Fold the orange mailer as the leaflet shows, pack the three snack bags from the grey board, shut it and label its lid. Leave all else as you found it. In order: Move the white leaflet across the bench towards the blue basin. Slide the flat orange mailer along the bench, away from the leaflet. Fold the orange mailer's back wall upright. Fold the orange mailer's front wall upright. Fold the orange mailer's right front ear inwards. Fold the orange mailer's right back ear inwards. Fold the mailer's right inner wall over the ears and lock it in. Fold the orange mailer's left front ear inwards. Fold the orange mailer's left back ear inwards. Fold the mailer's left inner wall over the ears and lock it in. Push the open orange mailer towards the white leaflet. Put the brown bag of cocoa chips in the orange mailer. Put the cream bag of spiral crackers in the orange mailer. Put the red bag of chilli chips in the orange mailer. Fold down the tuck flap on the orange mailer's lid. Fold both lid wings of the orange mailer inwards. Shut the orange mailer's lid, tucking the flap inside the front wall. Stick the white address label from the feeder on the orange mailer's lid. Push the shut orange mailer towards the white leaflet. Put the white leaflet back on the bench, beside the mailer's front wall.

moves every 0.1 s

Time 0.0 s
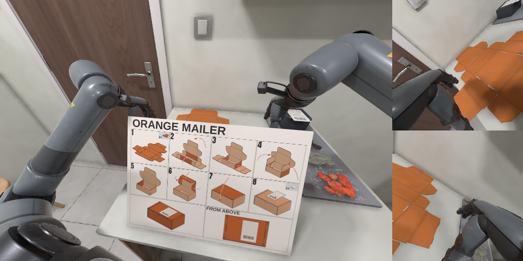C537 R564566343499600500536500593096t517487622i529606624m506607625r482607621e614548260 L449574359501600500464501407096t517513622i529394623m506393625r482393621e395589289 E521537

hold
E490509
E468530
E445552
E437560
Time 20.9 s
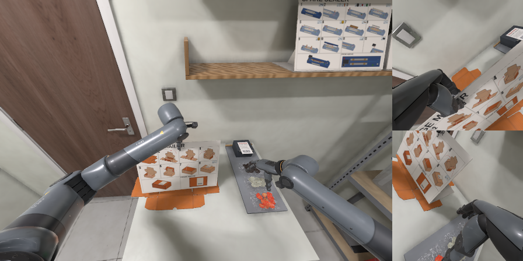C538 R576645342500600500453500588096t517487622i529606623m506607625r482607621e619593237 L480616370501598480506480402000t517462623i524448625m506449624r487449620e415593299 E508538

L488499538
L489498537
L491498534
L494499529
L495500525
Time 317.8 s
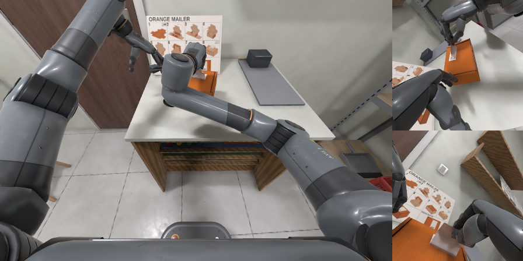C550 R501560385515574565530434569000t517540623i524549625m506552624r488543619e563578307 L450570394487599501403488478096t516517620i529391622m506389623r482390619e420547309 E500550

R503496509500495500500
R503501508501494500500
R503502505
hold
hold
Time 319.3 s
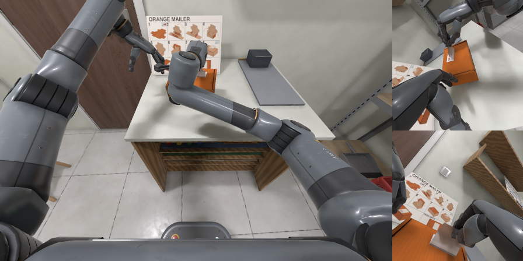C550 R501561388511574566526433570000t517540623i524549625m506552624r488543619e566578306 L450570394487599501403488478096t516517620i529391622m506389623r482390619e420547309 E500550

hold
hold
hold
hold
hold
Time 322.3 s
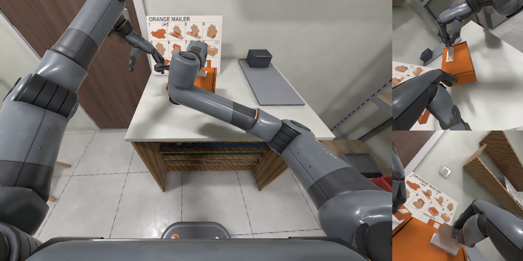C550 R501561388511574566526433570000t517540623i524549625m506552624r488543619e566578306 L450570394487599501403488478096t516517620i529391622m506389623r482390619e420547309 E500550

hold
hold
hold
hold
hold
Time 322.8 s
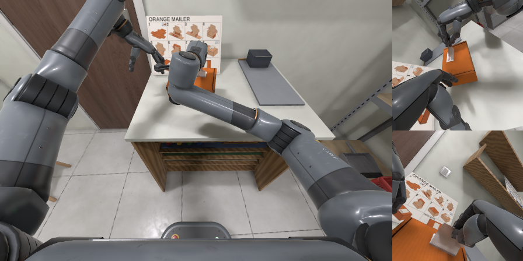C550 R501561388511574566526433570000t517539623i524549625m506552624r488543619e566578306 L450570394487599501403488478096t516517620i529391622m506389623r482390619e420547309 E500550

hold
hold
hold
hold
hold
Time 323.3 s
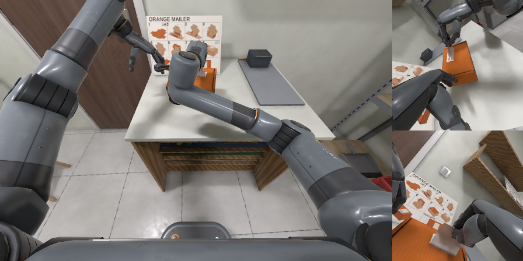C550 R501561388511574566526433570000t517539623i524549625m506552624r488543619e566578306 L450570394487599501403488478096t516517620i529391622m506389623r482390619e420547309 E500550

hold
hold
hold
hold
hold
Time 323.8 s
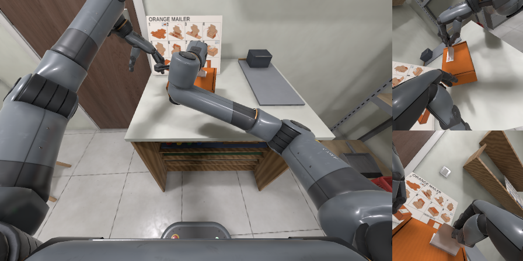C550 R501561388511574566526433570000t517539623i524549625m506552624r488543619e566578306 L450570394487599501403488478096t516517620i529391622m506389623r482390619e420547309 E500550

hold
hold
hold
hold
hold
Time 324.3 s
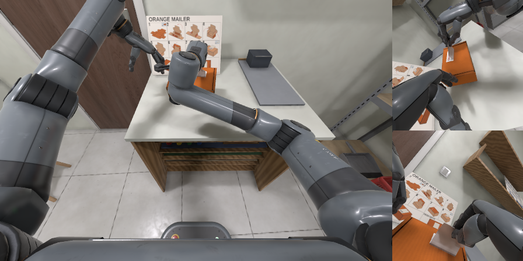C550 R501561388511574566526433570000t517539623i524549625m506552624r488543619e566578306 L450570394487599501403488478096t516517620i529391622m506389623r482390619e420547309 E500550

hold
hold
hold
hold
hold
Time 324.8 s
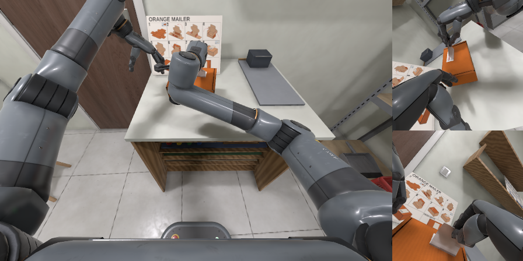C550 R501561388511574566526433570000t517539623i524549625m506552624r488543619e566578306 L450570394487599501403488478096t516517620i529391622m506389623r482390619e420547309 E500550

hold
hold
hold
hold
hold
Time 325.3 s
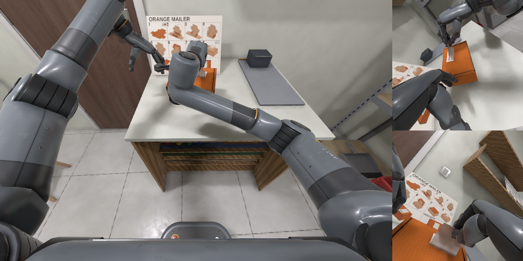C550 R501561388511574566526433570000t517539623i524549625m506552624r488543619e566578306 L450570394487599501403488478096t516517620i529391622m506389623r482390619e420547309 E500550

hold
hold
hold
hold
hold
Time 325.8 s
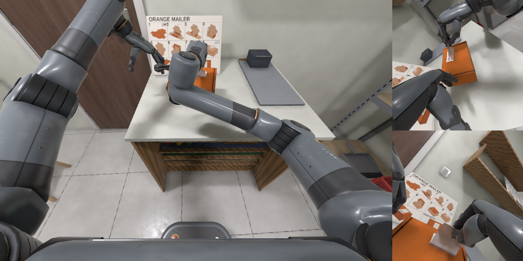C550 R501561388511574566526433570000t517539623i524549625m506552624r488543619e566578306 L450570394487599501403488478096t516517620i529391622m506389623r482390619e420547309 E500550

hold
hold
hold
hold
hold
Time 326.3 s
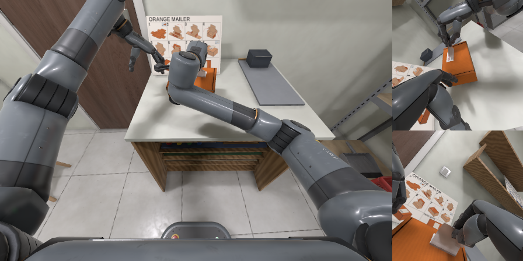C550 R501561388511574566526433570000t517539623i524549625m506552624r488543619e566578306 L450570394487599501403488478096t516517620i529391622m506389623r482390619e420547309 E500550

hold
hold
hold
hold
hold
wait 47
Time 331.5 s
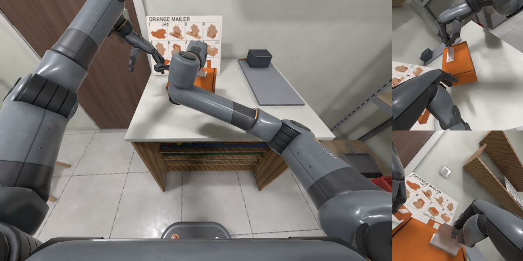C550 R501561388511574566526433570000t517539623i524549625m506552624r488543619e566578306 L450570394487599501403488478096t516517620i529391622m506389623r482390619e420547309 E500550

R500504500
R501510501
R501513501
R501512501
R500510501
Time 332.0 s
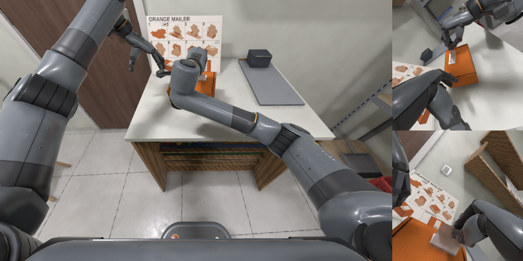C550 R502566389511574566526434570000t517539623i524549625m506552624r488543619e567580305 L450570394487599501403488478096t516517620i529391622m506389623r482390619e420547309 E500550

R500508502
R500507502
R501507503
R501506503
R501506503
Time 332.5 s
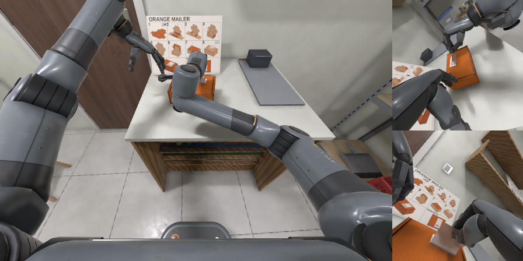C550 R502570391511574566526433570000t517539623i524549625m506552624r488543619e567582304 L450570394487599501403488478096t516517620i529391622m506389623r482390619e420547309 E500550

R501507502
R500506502
R500503501
Rm500489494
hold
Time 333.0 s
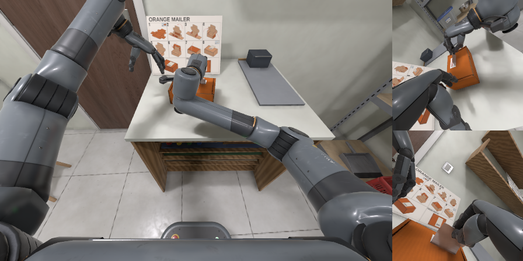C550 R502572391511574566526433570000t517540623i524549625m506552624r488543619e567583304 L450570394487599501403488478096t516517620i529391622m506389623r482390619e420547309 E500550

hold
L520505499500504500500
L541511499500507500500
R501501501 L550516498500507500500
L545517498500506500500
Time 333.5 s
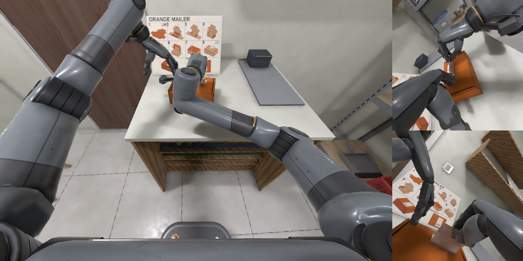C550 R502572391511574566526433570000t517540623i524549625m506552624r488543619e567583304 L466575393487599502402488486096t516517620i529391622m506389623r482390619e425550311 E500550

L533518497
L522519497
L511517498
L503513499
L499512500
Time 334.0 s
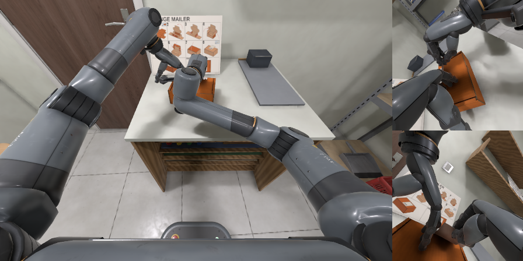C550 R502572391511574566526433570000t517539623i524549625m506552624r488543619e568583304 L475583392488599502401488488096t516517620i529391622m506389622r482390619e428555311 E500550

L499511500
L499511500
hold
hold
hold
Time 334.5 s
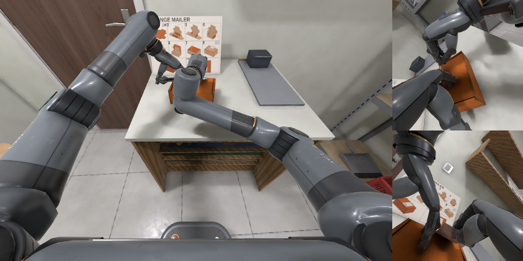C550 R502572392511574566526433570000t517539623i524549625m506552624r488543619e568583305 L475584392490599504401491488096t516517620i529391622m506389622r482390619e427557311 E500550

R500499504 Lm500500502
R501498506
R501497507e501494503
R501498507
R501498507
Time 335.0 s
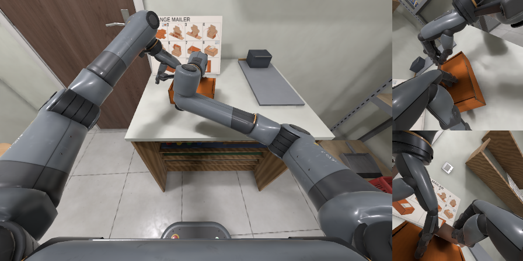C550 R503570394511574566526433570000t517539623i524549625m506551624r488543619e567581306 L475584392491600504401491488096t516517620i529391622m506389622r482390619e426557311 E500550

R501497507
R501497507
R502497507
R502497507
R501497507
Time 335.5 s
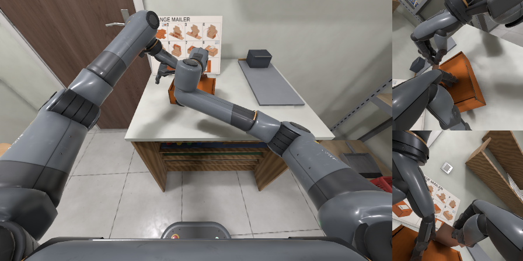C550 R503568397511574566526433570000t517539623i524549625m506551624r488543619e567579306 L475584392491600504401491488096t516517620i529391622m506389622r482390619e426557311 E500550

R500496506
R501496506
R501496506
R501497506
hold
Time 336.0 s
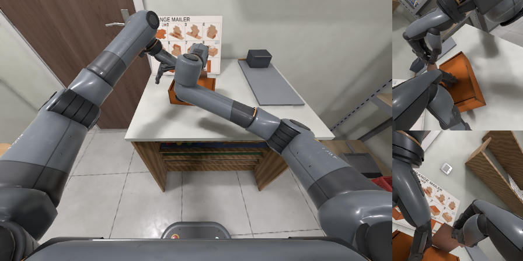C550 R503565399511574566526433570000t517539623i524549625m506551624r488543619e566578307 L475584392491600504401491488096t516517620i529391622m506389623r482390619e426557311 E500550

hold
R500501502
hold
hold
R500497502
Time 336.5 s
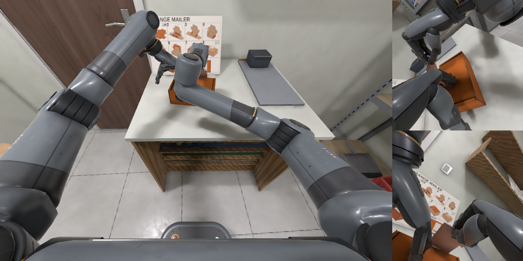C550 R503565399511574566526433570000t517539623i524549625m506551624r488543619e566578307 L475583392491600504401491488096t516517620i529391622m506389623r482390619e426557311 E500550

R500493501
R500491500
R500492499 Lm500499501
R500492497
R500493497 L500507501
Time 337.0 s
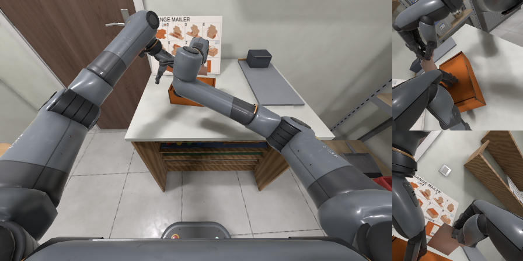C550 R503560398511574567526433570000t517539623i524549625m506551624r488543619e565576308 L475583392491600504401491488096t516517620i529391622m506389623r482390619e426557311 E500550

R500497499 L499495501
R500500501 L496483501
L488477502499498503500
L478480501500496502500
L470486502500494500500m500501499e486490496
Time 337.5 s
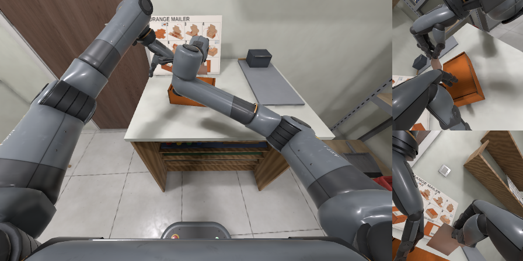C550 R503559397511574566526433570000t517539623i524549625m506551624r488543619e565576308 L469576393487599502402488485096t516517620i529391622m506388623r482390619e426552311 E500550

L467490503500493500500
L466491503500493500500
L469493502500494500500
L480495502
hold
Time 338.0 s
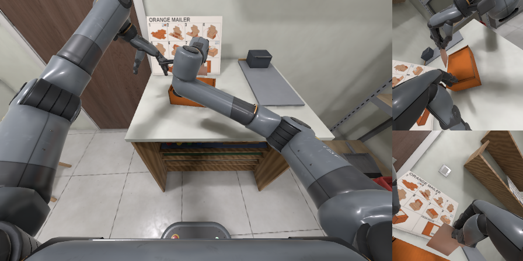C550 R503560397511574566526433570000t517539623i524549625m506551624r488543619e566576307 L454572394488599501404488475096t516517620i529391622m506389623r482390619e420550309 E500550

hold
hold
R501501499500498500500
R501503499500497501500
R502503499500497501500
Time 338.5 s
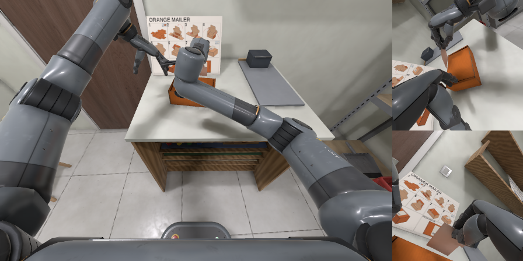C550 R503561397509574567524434571000t517539623i524549625m506551624r488543619e567577307 L454573394488599501404488475096t516517620i529391622m506389622r482390619e420549309 E500550

R502503500500497501500
R502503500500496501500
R501503499500496501500
R501503499500497501500
R502503499500497501500
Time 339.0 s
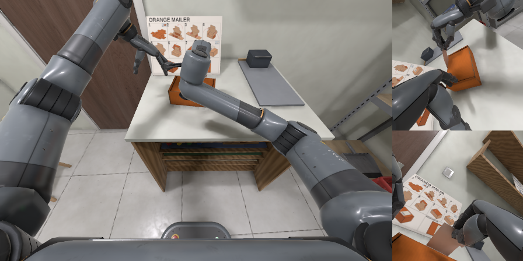C550 R504563397503574567521434572000t517539623i524549625m506551624r488543619e570579305 L454573394488599501404488475096t516517620i529391622m506389622r482390619e420549309 E500550

hold
hold
hold
R500503500
R501506500500499501500
R502508501
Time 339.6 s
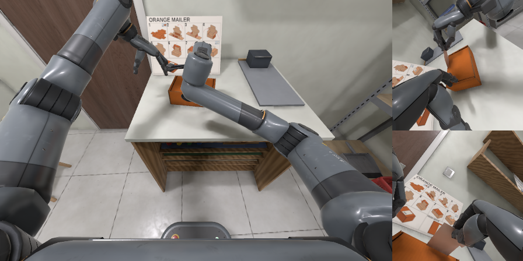C550 R504564397501574567520434573000t517539623i524549625m506551624r488543619e572580305 L454573394488599501404488475096t516517620i529391622m506389622r482390619e420549309 E500550

R502507501501499501500
hold
hold
hold
hold
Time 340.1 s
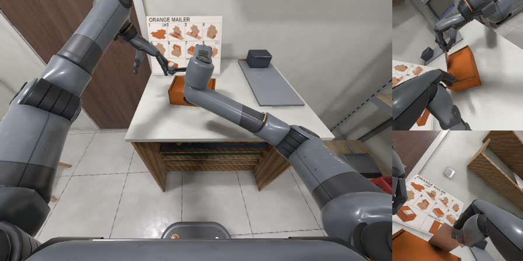C550 R505566397500574568520434572000t517539623i524549625m506551624r488543619e572581304 L454573394487599501404488475096t516517620i529391622m506389622r482390619e420549309 E500550

R499501495e503499501
R498502491
R498503490
R498504490
R498506490
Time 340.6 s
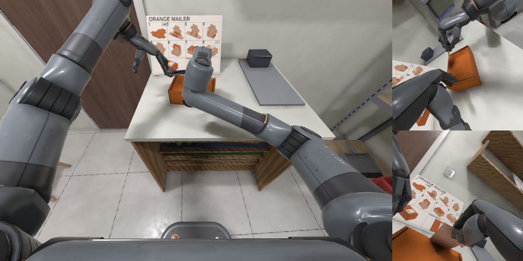C550 R504566393500574568520434572000t517539623i524549625m506551624r488543619e574582303 L454572394488599501404488475096t516517620i529391622m506389622r482390619e420549309 E500550

R499507491
R499508491
R499506492
R499504495
hold
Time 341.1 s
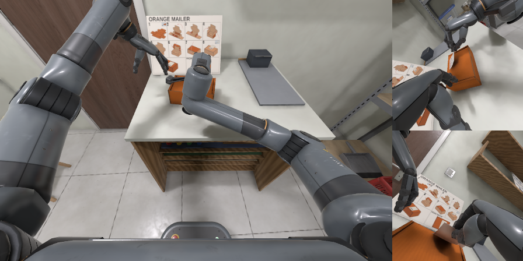C550 R503570389500574568520434572000t517539623i524549625m506551624r488543619e574584302 L454572394488599501404488475096t516517620i529391622m506389622r482390619e420549309 E500550

hold
hold
R500505497 L507499501
R499510493 L515499503
R500513492 L519500505
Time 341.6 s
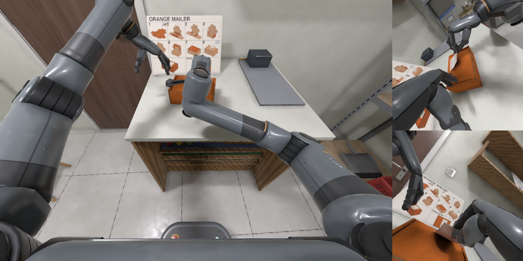C550 R503572387500574568520434572000t517539623i524549625m506551624r488543619e575586301 L457572395488599500404488475096t516517620i529391622m506389622r482390619e422549310 E500550

R500513494 L519500505
R499514495501500500500 L518499505
R498513495502500500500e504504496 L518499504
R499514495502500500500 L519500504
R500513496 L517500504
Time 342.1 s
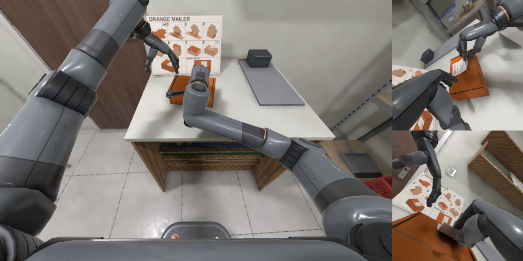C550 R502579385500572569520432571000t517539623i524549625m506551624r488543619e577589298 L467572397488599500404488475096t516517620i529391622m506389622r482390619e430547312 E500550

R500508497501500500500 L511500502
R500506499
L500500501
Rt505527487r500497499
hold
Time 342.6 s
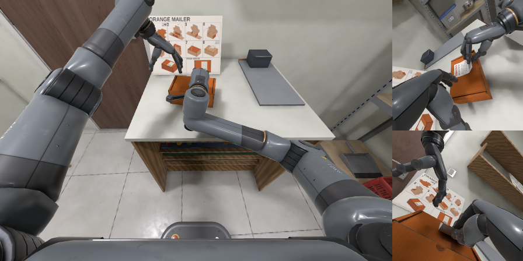C550 R502581384500571570520431570000t517539623i524550625m506551624r488545620e577590298 L470572398488599500404488475096t516517620i529391622m506389622r482390619e433546313 E500550

hold
hold
L500501501
hold
hold
Rr500496498 L501500501
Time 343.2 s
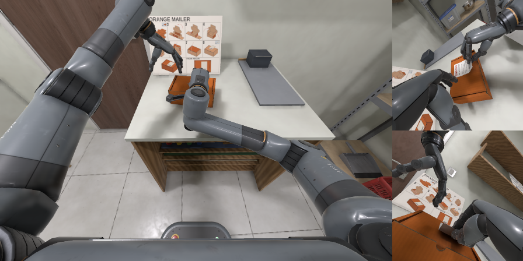C550 R502581384500571570520431570000t517539623i524549625m506551624r488545620e577590298 L470572398488599500404488475096t516517620i529391622m506389622r482390619e433546313 E500550

hold
hold
L505509496500504500500
L510518491500508500500
L510521491500508500500
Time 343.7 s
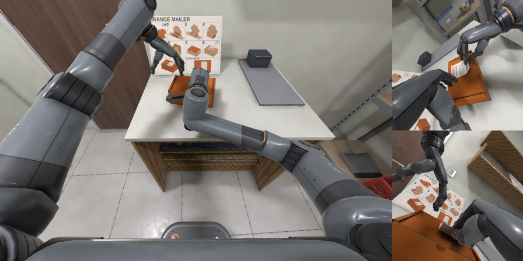C550 R502581384500571570519431570000t517539623i524549625m506551624r488545620e577590298 L471574397488599501403488479096t516517620i529391622m506389622r482390619e432549312 E500550

L507519494500506500500
L505516497499504500500
Rm500490494r500495497 L503515499
L501514500e497505499
R502503502 L500513500e495505498
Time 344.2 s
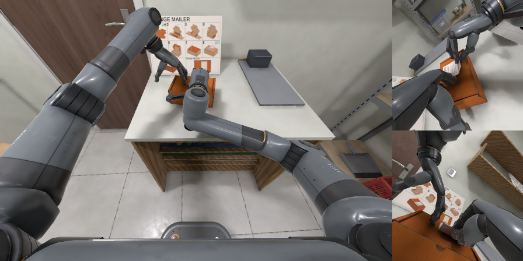C550 R502581384500571570519431570000t517539623i524549625m506551623r488544620e577590298 L474583394488599502402488487096t516517620i529391622m506390622r482390619e430554312 E500550

R502498505499500500500 L500511500500500501500
R502493508498500500500
R502490509498500501500
R501488509498500501500m500491495r500502501 Lm500499502
R501488509 Lm500498502
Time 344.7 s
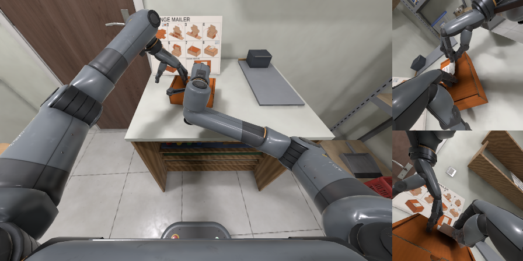C550 R503577386500573569520433571000t516539623i524549625m506551623r488540617e576588300 L474584395490599504401490486096t516517620i529391622m506390621r482390619e428555312 E500550

R501489509499500500500
R501489510
R501489510499500500500 Lm500497501
R501490510e498490506
R502489510
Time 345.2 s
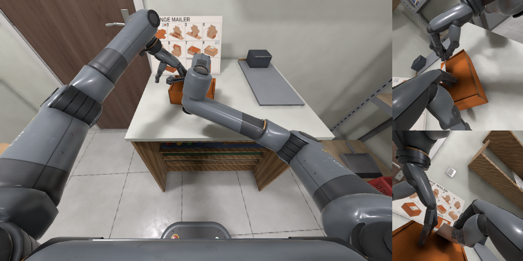C550 R503571391500574567520434573000t516539623i524549625m506551624r488543619e574584303 L474583395490599504401491486096t516517620i529391622m506390623r482390619e428555312 E500550

R502490511
R502491510 Lm500497501
R501495507 Lm500496501
hold
Lm500496500
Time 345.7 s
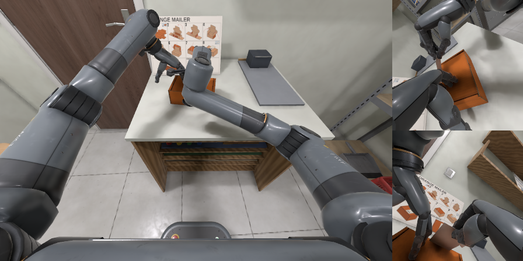C550 R504566394500574567520434572000t516539623i524549625m506551624r488543619e573581304 L474583395490599504401491486096t516517620i529391622m506390623r482390619e428555312 E500550

hold
hold
Lm500496500
hold
R501503504
Lm500495500
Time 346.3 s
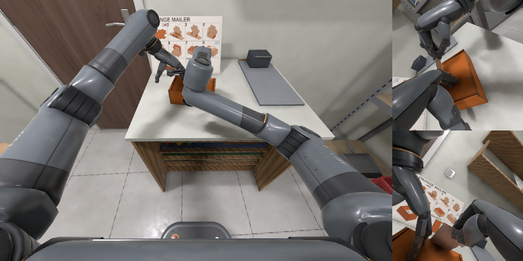C550 R504566395500574568520434572000t516539623i524549625m506551624r488543619e573581304 L474583395490599504401491486096t516517620i529391622m506390623r482390619e428555312 E500550

hold
R501502502 Lm500495499
hold
R501502502 L501509501
R500504499 L501499501
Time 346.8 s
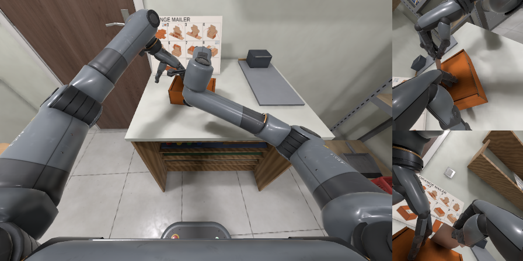C550 R504567395500574567520434572000t516539623i524549625m506551624r488543619e573581304 L474583395490599503401491486096t516517620i529391622m506389622r482390619e429555312 E500550

R500507497 L500489501
R500509495 L498480503499498502500m500499500
R499507493 L495475504500495501500m500503501
R498507493 L491477507500492501500
R499508495 L488482510500491501500m500503500
